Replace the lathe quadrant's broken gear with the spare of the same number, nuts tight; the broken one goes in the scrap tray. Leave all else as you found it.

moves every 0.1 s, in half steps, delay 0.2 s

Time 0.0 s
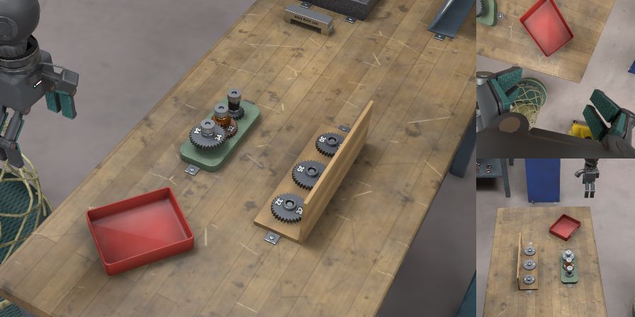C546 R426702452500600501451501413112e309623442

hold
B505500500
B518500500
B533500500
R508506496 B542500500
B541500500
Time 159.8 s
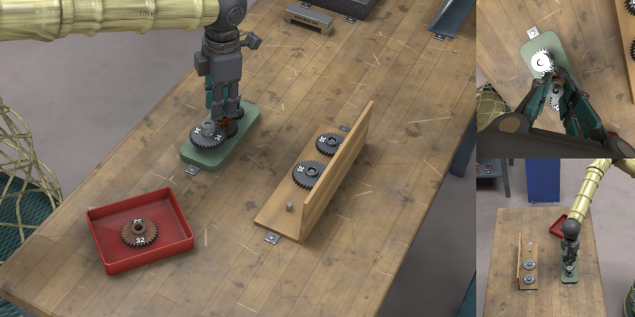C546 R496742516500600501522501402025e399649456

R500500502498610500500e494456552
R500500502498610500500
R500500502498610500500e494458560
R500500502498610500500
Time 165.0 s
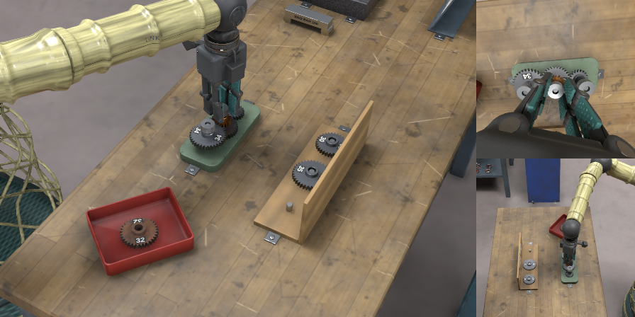C546 R496742515500600500583500556025e402671443

R500500502500608500500e494464518
R500500502500608500500
R500500502500606500500e494464522
R500500502498606500500e494464522
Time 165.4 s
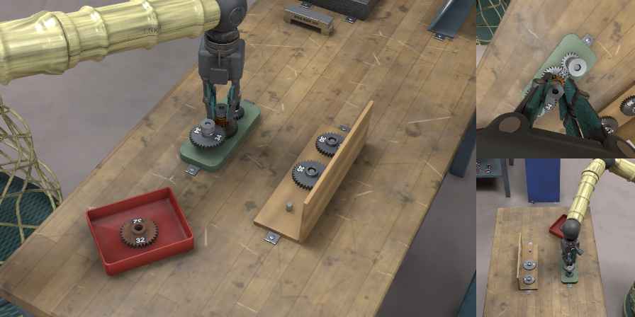C546 R497742515500600500598500480025e401664446

R500500502498610500500
R498500502500612500500e494456530
R498500502498612500500e492458532
R498500502498612500500
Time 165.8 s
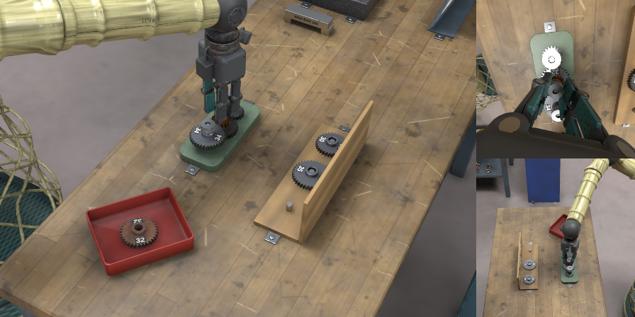C546 R497742515500600500553500415025e400656452

R498500502498612500500e494454542
R498500502498612500500
R498500502498612500500e494454550
R498498502498612500500
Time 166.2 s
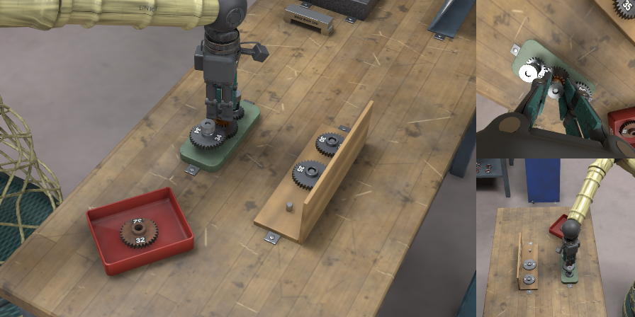C546 R497742516500600500473500404025e398646459

R500498502500612500500e494456558
R500498502498606500500e494460558
R500498502498582500500
R500498502500560500500
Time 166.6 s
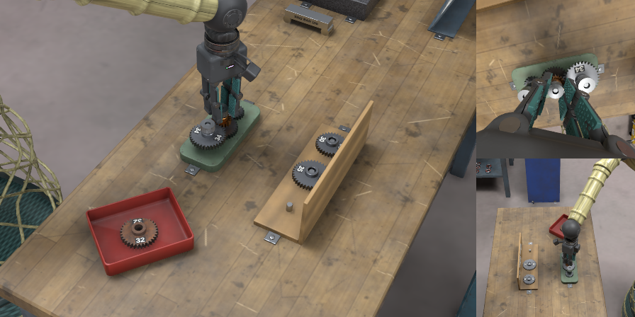C546 R496742516500600501411500455025e397637470

R500498502500552500500
R500498502500550500500e498484530
R500498502498550500500
R500498502500550500500
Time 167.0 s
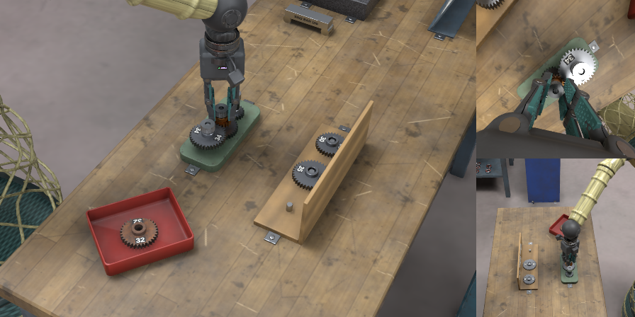C546 R496742516500600500400500497025e396631479

R500498502500552500500e498484532
R500498502500550500500
R500498502498534500500
R500498502498518500500
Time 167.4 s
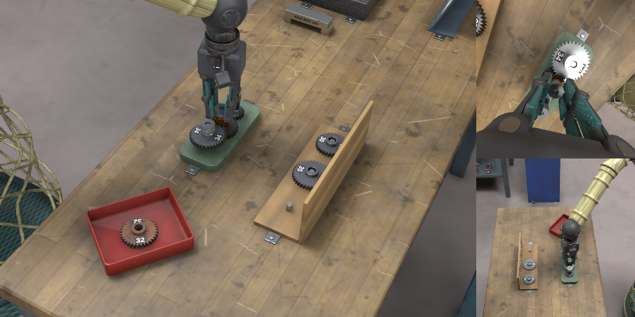C546 R496742516500600501404499528024e396629485

hold
hold
R500498502500500498510
R500496502500494498500
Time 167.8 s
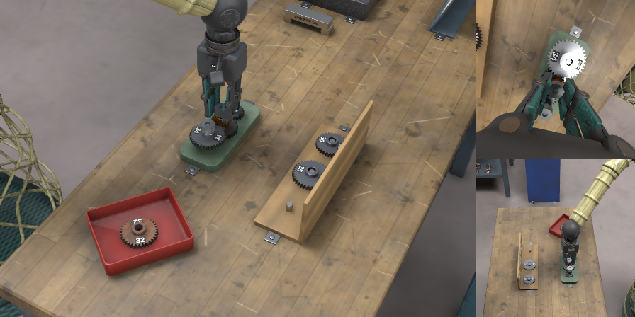C546 R496742516499600500408500539024e396627488

R500484502500458500500e496510466
R500476500500418502500e496522438
R500482498502400500500e498528432
R500494498502398500500e504534436
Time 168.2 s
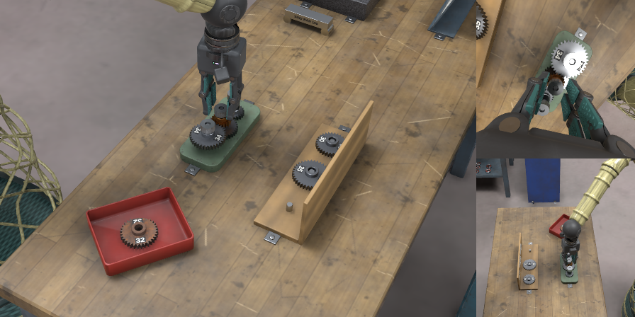C546 R497740517500600499402500519034e395628486

R500500502500398502500
R500504500500396502500e508542442
R500514500500396500500
R500524500500404500500e512550448
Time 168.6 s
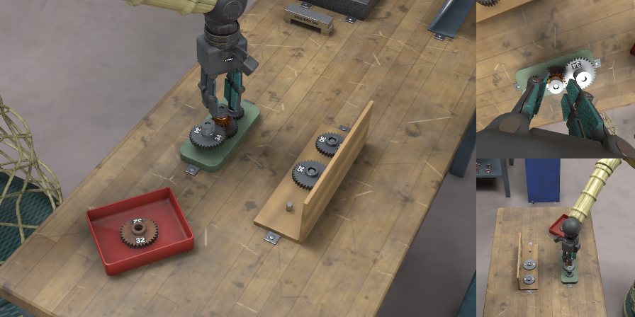C546 R496739516500600500416500446034e396634472

R500518502500440500500
R500508502500478500500
hold
hold
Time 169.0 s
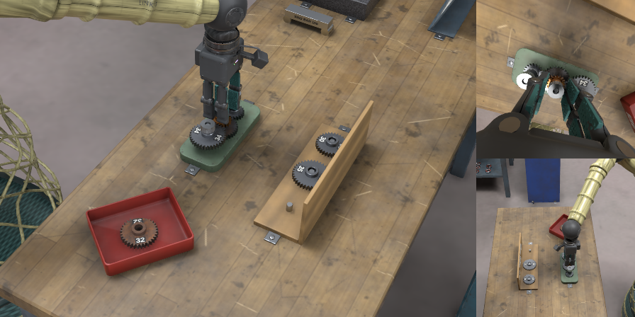C546 R497742516500600500457500410034e398643462

R500500500500502500466
hold
hold
hold
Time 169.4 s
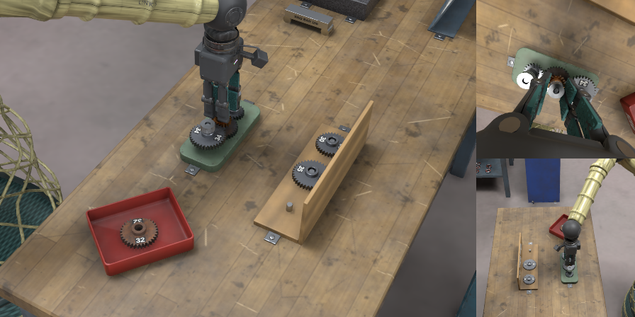C546 R496742516500600500457500410025e398643462

R500498502500502500500
R500498502500514500500
R500498502500524500500
R500498502500520500500
R500498502500512500500
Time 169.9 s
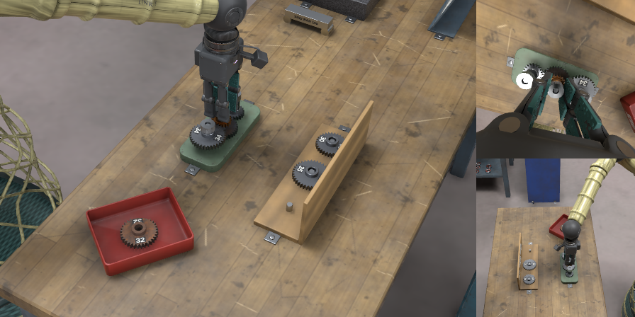C546 R496742516500600500455500411025e398643463

hold
hold
R500498502500504500510
R500494502500504500505
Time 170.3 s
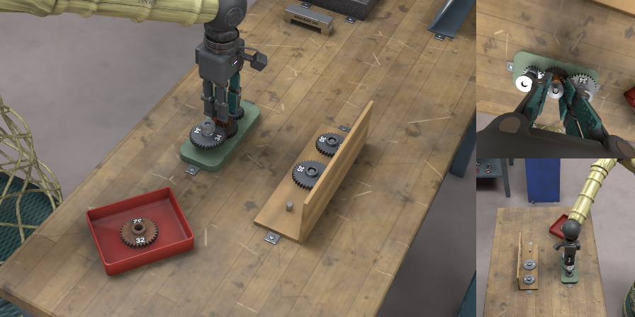C546 R496742516500600500448500415025e398642464

R500468502
R498440502500502500540e482480500
R484414510500500500540e470468498
R466406518500500500540e458456502
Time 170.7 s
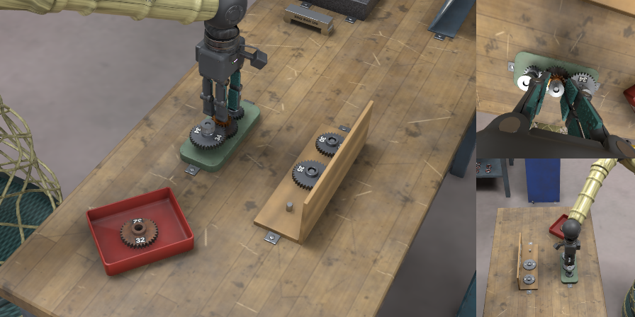C546 R497740516500600500447500415030e397641465

R444418532500502500540e450448504
R430444538500502502540e450452502
R452472526
hold
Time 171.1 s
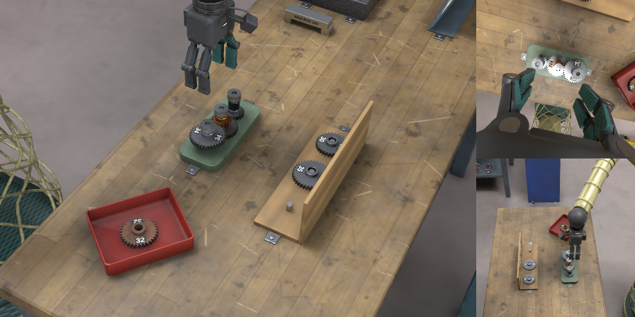C546 R489722520500600500447500415090e388632465

R502502500
hold
hold
hold
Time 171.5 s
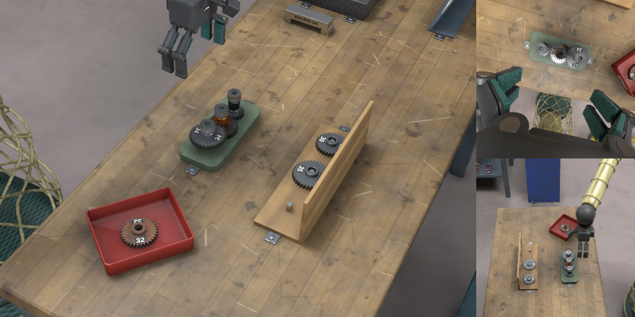C546 R484718523500600500446500416112e385628465

hold
hold
hold
hold
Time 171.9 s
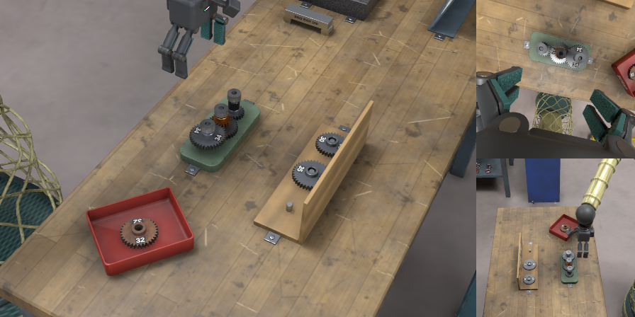C546 R483718523499600500446500416112e385628465

hold
hold
hold
hold
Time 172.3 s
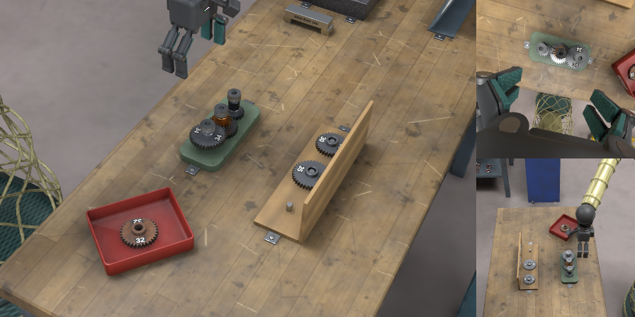C546 R483718523499600500446500416112e385628465

hold
hold
hold
hold
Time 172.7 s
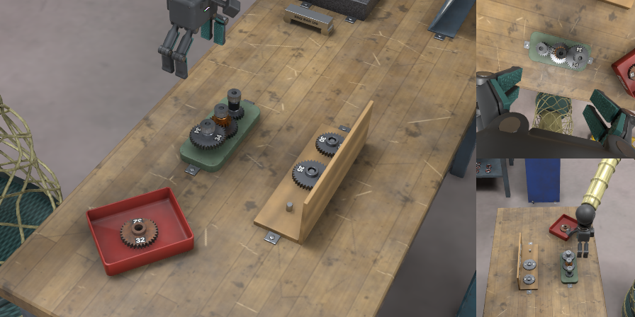C546 R483718523499600500446500416112e385628465

done
